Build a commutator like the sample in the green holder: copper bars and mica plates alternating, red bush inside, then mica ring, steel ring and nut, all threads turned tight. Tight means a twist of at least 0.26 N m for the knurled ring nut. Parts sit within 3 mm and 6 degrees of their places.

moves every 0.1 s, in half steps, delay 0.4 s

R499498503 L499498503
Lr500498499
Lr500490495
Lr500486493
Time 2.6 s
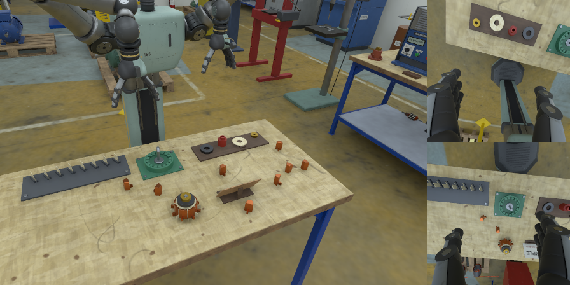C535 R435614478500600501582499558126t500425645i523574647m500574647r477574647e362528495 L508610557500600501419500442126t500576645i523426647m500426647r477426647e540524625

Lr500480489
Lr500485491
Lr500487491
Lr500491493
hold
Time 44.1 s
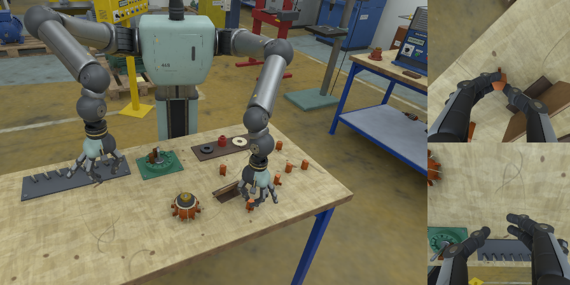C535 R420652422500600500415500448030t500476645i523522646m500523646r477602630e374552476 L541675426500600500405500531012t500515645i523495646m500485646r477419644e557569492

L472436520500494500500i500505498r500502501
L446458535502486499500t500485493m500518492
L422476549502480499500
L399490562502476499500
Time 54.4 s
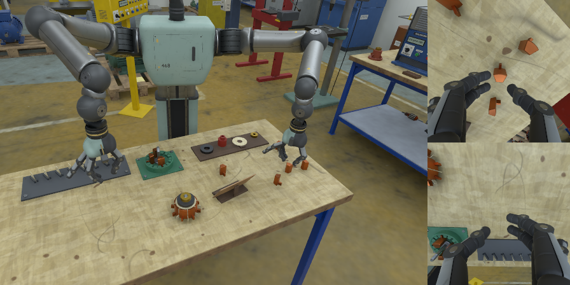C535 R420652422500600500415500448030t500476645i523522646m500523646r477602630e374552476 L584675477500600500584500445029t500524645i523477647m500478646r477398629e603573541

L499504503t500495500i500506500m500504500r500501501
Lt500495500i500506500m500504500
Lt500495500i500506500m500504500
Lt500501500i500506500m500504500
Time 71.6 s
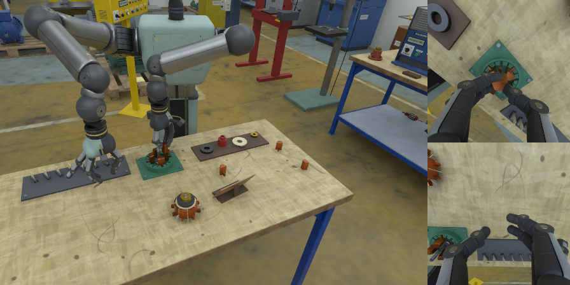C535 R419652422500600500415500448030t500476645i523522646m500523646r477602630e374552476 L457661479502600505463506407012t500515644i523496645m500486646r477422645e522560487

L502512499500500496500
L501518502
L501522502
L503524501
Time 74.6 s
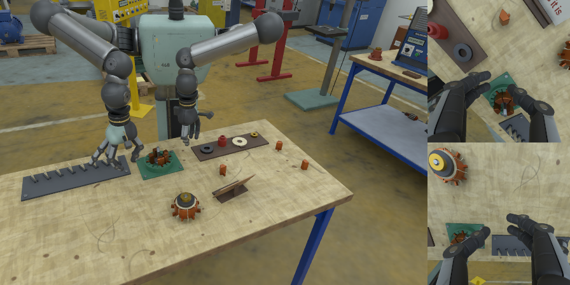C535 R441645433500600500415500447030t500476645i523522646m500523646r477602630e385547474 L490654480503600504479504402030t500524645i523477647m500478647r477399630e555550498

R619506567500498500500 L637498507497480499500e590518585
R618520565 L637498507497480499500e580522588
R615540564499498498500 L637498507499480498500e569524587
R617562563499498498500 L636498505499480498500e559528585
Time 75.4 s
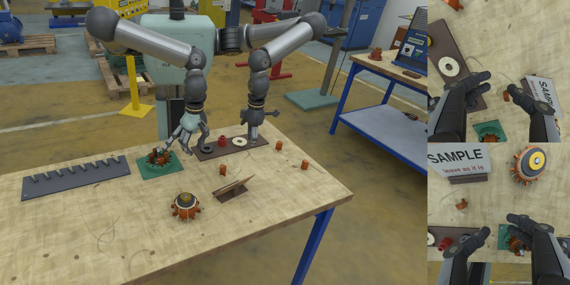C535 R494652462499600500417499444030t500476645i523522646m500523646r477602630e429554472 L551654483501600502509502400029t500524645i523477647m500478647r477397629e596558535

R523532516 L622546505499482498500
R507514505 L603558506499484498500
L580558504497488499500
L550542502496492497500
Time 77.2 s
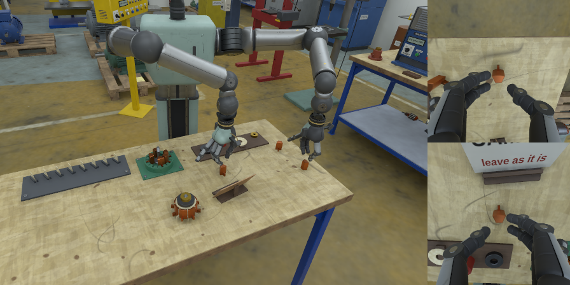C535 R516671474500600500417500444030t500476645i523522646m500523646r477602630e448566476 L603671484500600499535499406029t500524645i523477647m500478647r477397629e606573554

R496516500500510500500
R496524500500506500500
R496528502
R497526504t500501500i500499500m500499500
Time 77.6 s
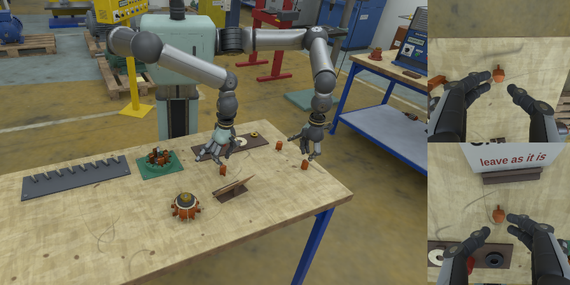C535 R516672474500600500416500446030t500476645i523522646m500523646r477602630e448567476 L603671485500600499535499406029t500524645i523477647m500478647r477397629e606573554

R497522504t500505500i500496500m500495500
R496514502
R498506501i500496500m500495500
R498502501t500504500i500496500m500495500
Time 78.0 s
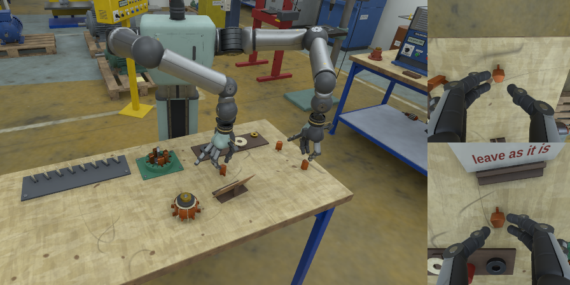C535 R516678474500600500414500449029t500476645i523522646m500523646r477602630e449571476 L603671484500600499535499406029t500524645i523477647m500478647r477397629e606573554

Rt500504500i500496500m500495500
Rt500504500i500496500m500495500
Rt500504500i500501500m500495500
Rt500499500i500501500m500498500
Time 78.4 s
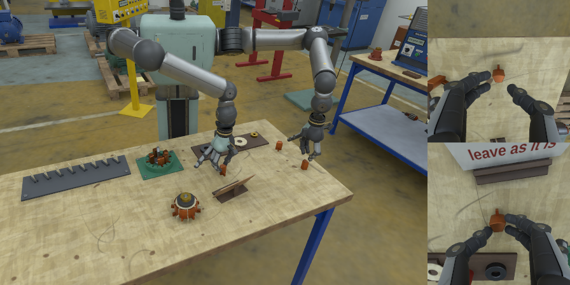C535 R515680473500600500414500449019t500480645i523518646m500517646r477602630e450573476 L603671485500600499535499406029t500524645i523477647m500478647r477397629e606573554

Rt500506498i500495498m500496498r500499501
Rt500510496i500490497m500492497r500496504
Rt500512495i500490497m500491496r500494505
Rr500493506
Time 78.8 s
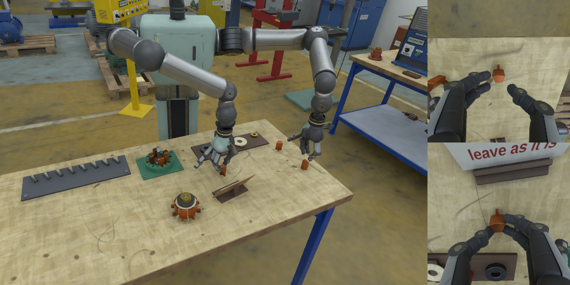C535 R516681474500600500414500449013t500483645i523517647m500514647r477602630e450573476 L603671485500600499535499406029t500524645i523477647m500478647r477397629e606573554

Rm500490496r500494505
Rt500511496i500495498r500494505
Rr500494504
hold
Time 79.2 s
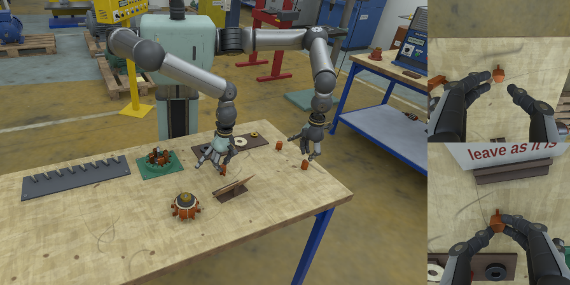C535 R515681474500600500414500449011t500485644i523513645m500513646r477597634e450573476 L603671485500600499535499406029t500524645i523477647m500478647r477397629e606573554

R496496502r500497502
R496488502499502498500r500495503
R492474502
R475454503500508500500
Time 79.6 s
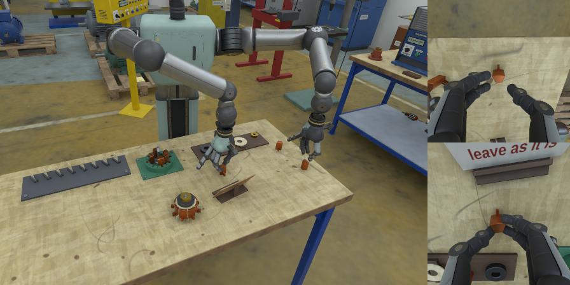C535 R516681474500600500414500449011t500485644i523513645m500513646r477590639e450573476 L603671485500600499535499406029t500524645i523477647m500478647r477397629e606573554

R453436503501518502500i500495499r500497501
R422422504501528502500t500512495i500493498m500488495
R396414506499536503500t500514494i500492497m500487495r500497501
R376426506499544503500t500515493i500491496m500486494r500496502e393436485
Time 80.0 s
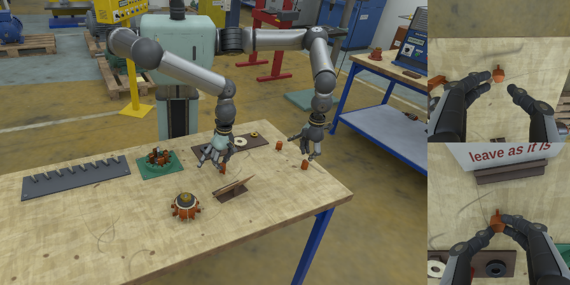C535 R513675474500600500413500451011t500485644i523513645m500513646r477585642e446569475 L603671484500600499535499406029t500524645i523477647m500478647r477397629e606573554

R364442508502550504500r500495502e383442492
R359468508502552504500t500515493i500491497m500485494e378472492
R361492507500550504500e381496493
R371512505500546504500e392510497
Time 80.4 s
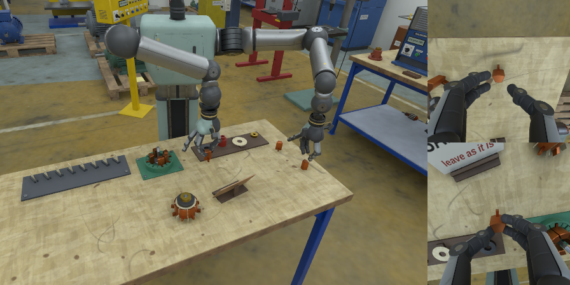C535 R493659474499600500403499476010t500485644i523512646m500513646r477582643e426557470 L603671484500600499535499406029t500524645i523477647m500478647r477397629e606573554

R385522505500542504500e407506505
R410524506500534504500e436494511
R439518507499522503500e460494508
R469510504499512503500e479500502
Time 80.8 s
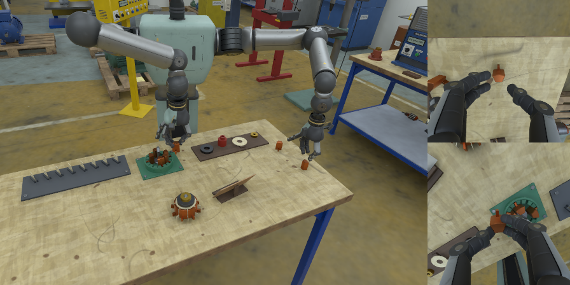C535 R464656475497600501401497512010t500485644i523512646m500513646r477578645e399554468 L603671485500600499535499406029t500524645i523477647m500478647r477397629e606573554

R487504502e493502499
R496500500e502502499
R498498501500500500500
hold
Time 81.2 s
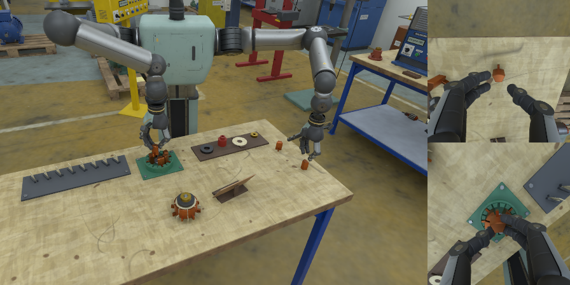C535 R450661476495600501405495530010t500485644i523512646m500513646r477578645e389554470 L603671485500600499535499406029t500524645i523477647m500478647r477397629e606573554

hold
hold
hold
hold
R496500502
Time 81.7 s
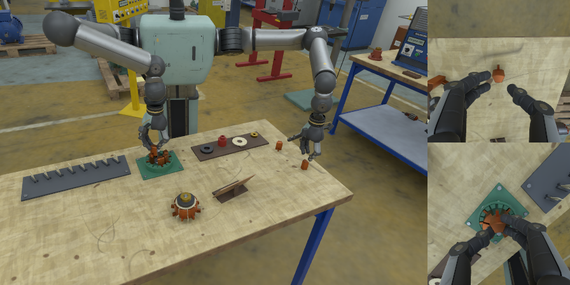C535 R450661476495600502405494531010t500485644i523512646m500513646r477578645e388554470 L603671485500600499535499406029t500524645i523477647m500478647r477397629e606573554

R494504501497502499500
R494512501
R496518502498500501500
R499522503
R499526503
R498524501
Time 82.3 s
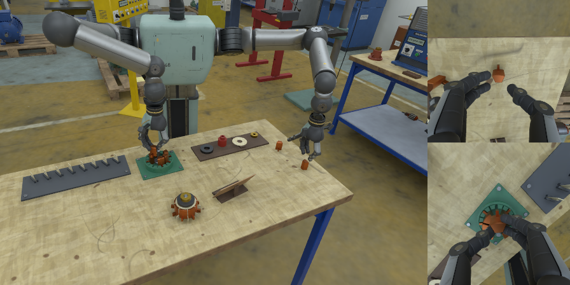C535 R449662476495600501405495532010t500485644i523512646m500513646r477578645e388555470 L603671485500600499535499406029t500524645i523477647m500478647r477397629e606573554

R496518502
R496512502
R498506501
R499502503
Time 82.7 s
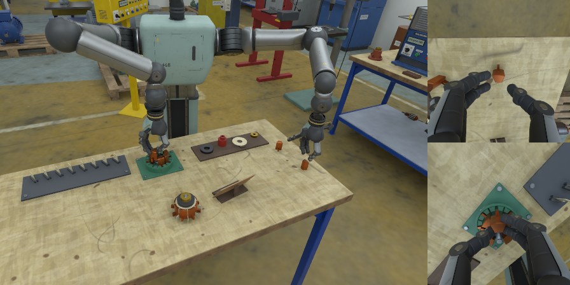C535 R449668476494600501405494532010t500485644i523512646m500513646r477578645e390559468 L603671485500600499535499406029t500524645i523477647m500478647r477397629e606573554

hold
hold
hold
R498500501t500508497i500496499m500492497 L494498501500494500500
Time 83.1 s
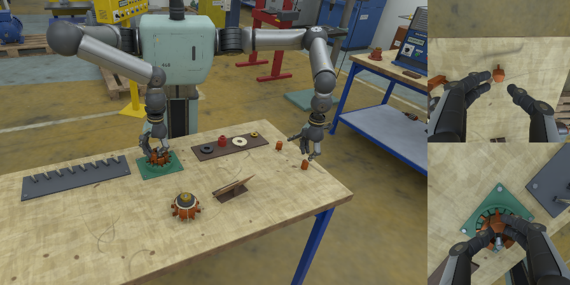C535 R449670476494600500405494532010t500485644i523512646m500513646r477578645e391560468 L603671485500600499535499406029t500524645i523477647m500478647r477397629e606573554

Rt500499500i500499500m500499500 L491498500500488500500
Ri500501500m500501500 L490504498500488500500
Rt500499500 L493510499500490500500
Rt500499500i500501500m500501500 L496518500500494500500
R498496501i500501499 L496524502e499518489
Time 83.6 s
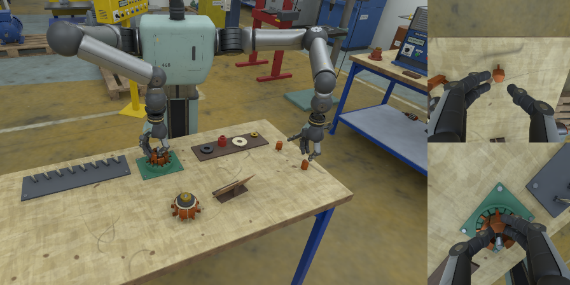C535 R449670476494600500405494532011t500485644i523513646m500514647r477578645e391561467 L603671484500600499538499407029t500524645i523477647m500478647r477397629e606573553

R496482502t500494500i500505499m500505499r500502499 L497528504e499520489
R495462503500502500500t500493500i500507500m500507499r500512494 L499524503500500500500t500498500i500502500m500502500e498516487
R486436498499510498500i500507501m500506500r500517491 L498516501t500495500i500505500m500505500
R472418493499524498500t500496501r500514492e455450531 L496510502i500505500m500505500
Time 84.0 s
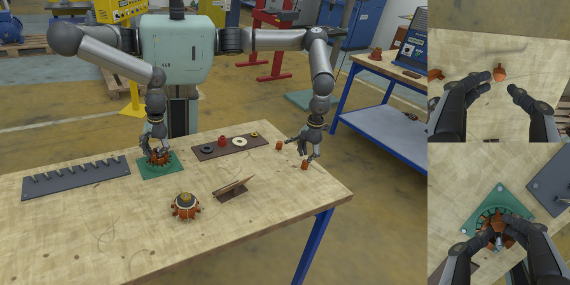C535 R449670476494600500405494532014t500484644i523514646m500516647r477578645e391560468 L602675484500600500543500410029t500524645i523477647m500478647r477397629e606575552

R450416484497546499500r500513491 Lt500495500i500505500m500505500
R428426475497566499500r500509493e419460548 Lt500495500i500505500m500506500
R406450466496586497500r500507494e407470556 Lt500495500i500505500m500506500
R392472461495600498500e402496554 Lt500495500i500506500m500506500
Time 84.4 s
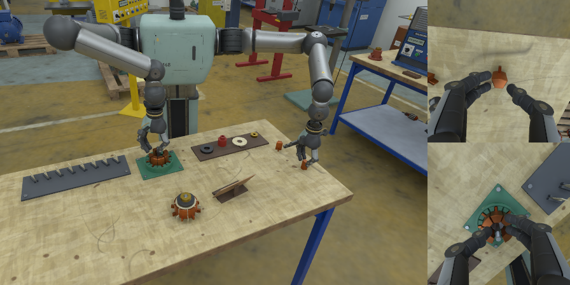C535 R448660475495600500407495537026t500478644i523521646m500521646r477591639e384552472 L602680484500600500543500410024t500522645i523480647m500480647r477397629e606578551

R386488457496608497500r500502498e400524551 Lt500500499i500506500m500501500
R386498457496608497500r500504497e408536549 Lt500501499i500507499
R386508457496608497500e420540550 Li500507499
R391514459496604497500r500502498 Li500507499
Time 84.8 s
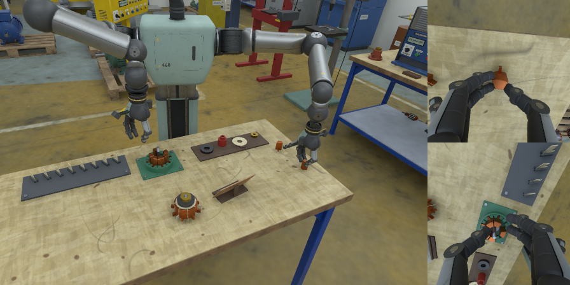C535 R434647470496600500432497573028t500476645i523522647m500522647r477601631e369547480 L602680484500600500543500410015t500518645i523484647m500486647r477397629e606578551

R407520465497588499500 Li500507499
R424524472498572501500 Lt500497499i500504498m500504498
R449520482498550501500 Lt500490497i500507497m500509497r500503502
R473512491498528501500 Lt500484494i500510495m500513495r500506505
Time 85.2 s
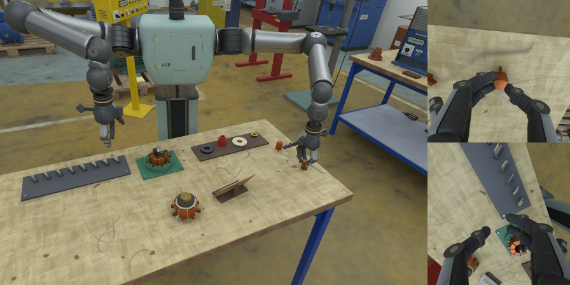C535 R407647458500600501517500599028t500476645i523522647m500522647r477602629e344556495 L601680484500600500543500410015t500519645i523489647m500486647r477397629e606578551

R488504497500512500500 Lt500488496i500507497m500510497r500506505
R496500500 Lt500489496m500511496r500506505
Lr500506505
Li500504498r500507505
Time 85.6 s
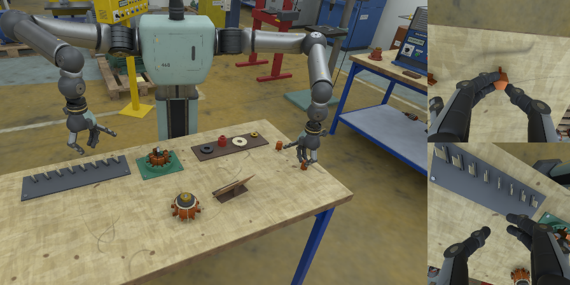C535 R392652453500600500561500579028t500476645i523522647m500522647r477602629e338562499 L601680484500600500543500410013t500518645i523494646m500488647r477399631e606578551

Lr500507505
hold
L502498504m500512495r500504502
R502500504
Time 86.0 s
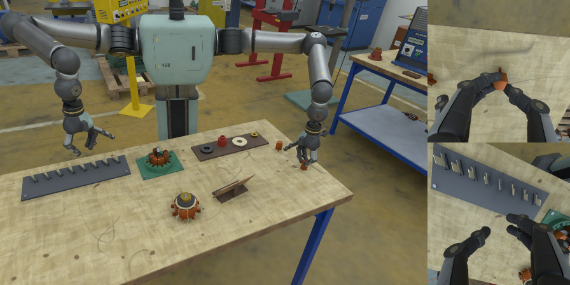C535 R391652452500600500563500577028t500476645i523522647m500522647r477602629e338562499 L601680484500600500543500410012t500517644i523496645m500487647r477406636e606578551

hold
R501498502 Lt500489496r500504502
Lr500505503
hold
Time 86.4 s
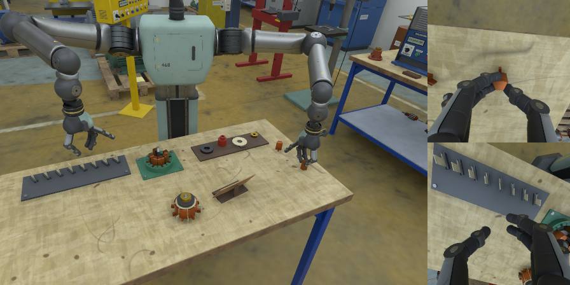C535 R391652452500600500563500577028t500476645i523522647m500522647r477602629e338562499 L602680484500600500543500410012t500517644i523496645m500487647r477413641e606578551

L499494503
L499484503
L487466502500498500500
L468446502500496500500i500503499
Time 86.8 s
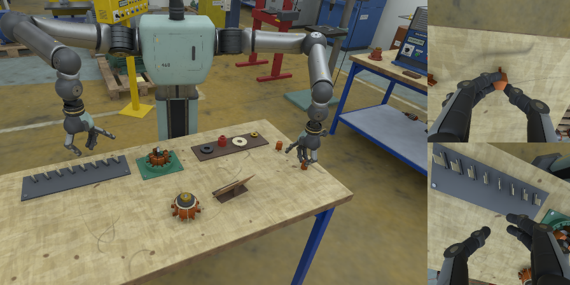C535 R392652452500600500563500578028t500476645i523522647m500522647r477602629e338562499 L602680484500600500543500410012t500517644i523496645m500487647r477417643e606578551

L439426503500492500500m500513495
L410412501501488502500t500487494i500505498m500514494
L385412502501484502500t500485494i500507497m500516494
L368424504501482502500t500484493m500516493e481448460
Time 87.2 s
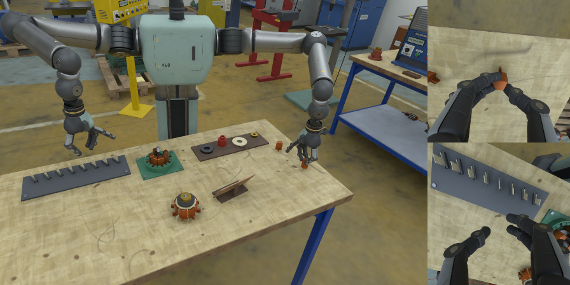C535 R392652452500600500563500578028t500476645i523522647m500522647r477602629e338562499 L601677484500600500544500410012t500517644i523496645m500487647r477419644e606577552

L361446503501480502500e474440446
L360466504502480504500m500517492e463438433
L360484504502480504500e459452424
L360494505502480504500e450462415
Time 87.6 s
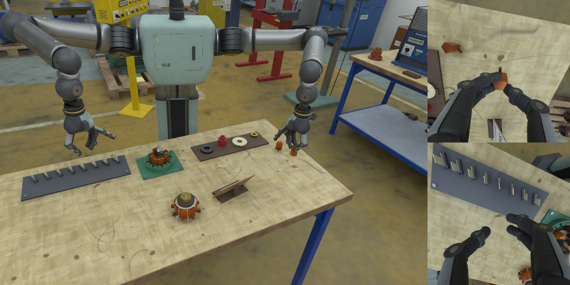C535 R392652452500600500563500577028t500476645i523522647m500522647r477602629e338562499 L580658484499600500553500415012t500516644i523496645m500487647r477419644e605569549

L358498504502480504500
L360498504502480504500
L358498504502480504500e423480404
L360500505502480504500e414482409
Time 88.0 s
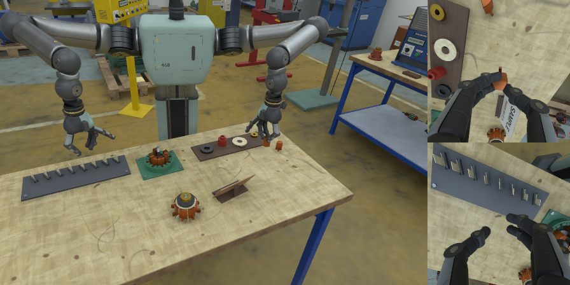C535 R392652452500600500563500577028t500476645i523522647m500522647r477602629e338562499 L550652484499600500565501424012t500516644i523496645m500487647r477419644e596558534

L359500506502480504500e404488411
L359498506502480504500i500505498e396494417
L361498507502480504500e391500426
L363500506502480504500e386504435
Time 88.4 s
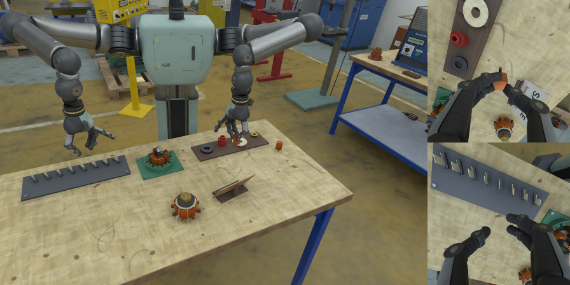C535 R392652452500600500563500578028t500476645i523522647m500522647r477602629e338562499 L520652485498600501576502435012t500516644i523496645m500487647r477419644e580554513

L367506505502482504500e384510445
L369514505502482504500e382518453
L378522506501482502500
L400530504499484503500
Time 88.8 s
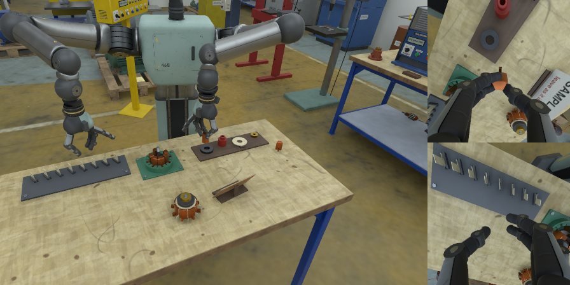C535 R391652452500600500563500577028t500476645i523522647m500522647r477602629e338562499 L489652485497600502585503448012t500516644i523496646m500487647r477419644e555553497

L427530504499490503500
L460520504499494503500
L481512502
hold
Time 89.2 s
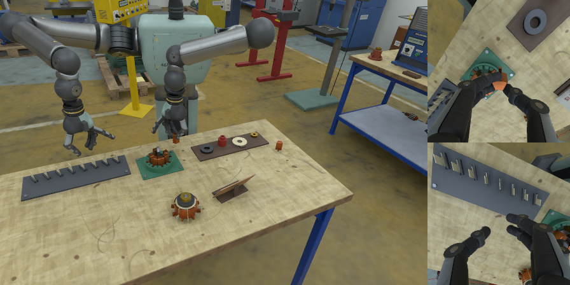C535 R391652452500600500563500577028t500476645i523522647m500522647r477602629e338562499 L461656485496600502591504460012t500516644i523496646m500487647r477419644e530558488

hold
hold
hold
hold
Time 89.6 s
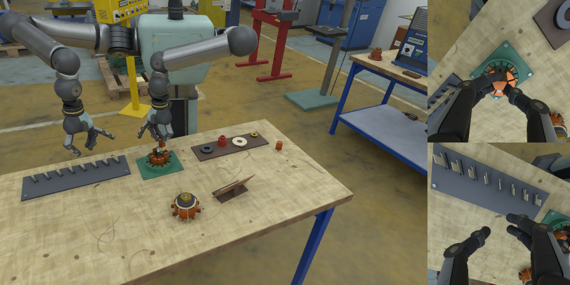C535 R392652452500600500563500578028t500476645i523522647m500522647r477602629e339562499 L453661485495600502593505464012t500516644i523496646m500487647r477419644e524561486

Li500504498m500518491
L504498503
hold
L504498503
hold
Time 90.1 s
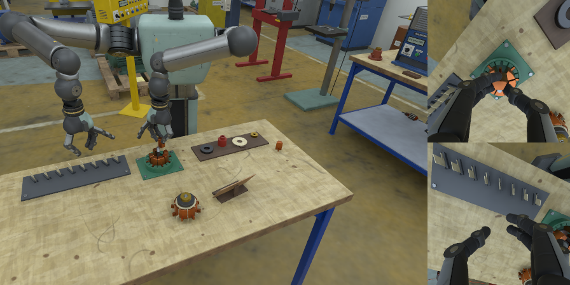C535 R391652452500600500563500577028t500476645i523522647m500522647r477602629e338562499 L453661485495600502593505463012t500516644i523496646m500487647r477419644e525561486

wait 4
L502500504504502498500
L501504506505504496500
L501510506
L502516504500502500500
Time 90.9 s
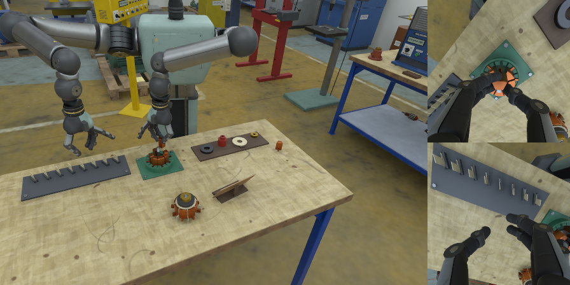C535 R391652452500600500563500577028t500476645i523522647m500522647r477602629e338562499 L453661485495600502593505463011t500516644i523496646m500487647r477419644e525561486

L501522502
L501526502
L502524504i500503499m500519492
L502518504
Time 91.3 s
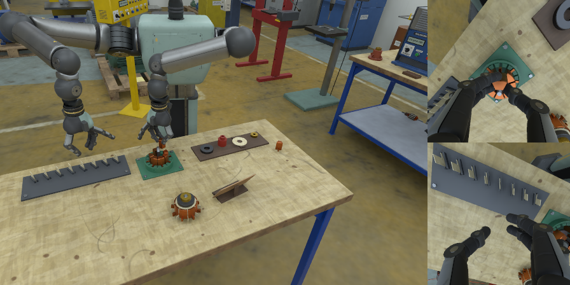C535 R391652452500600500563500577028t500476645i523522647m500522647r477602629e338562499 L453663486497600504592505461011t500516644i523496646m500487647r477419644e523562486

L501512502
L501506502
hold
hold
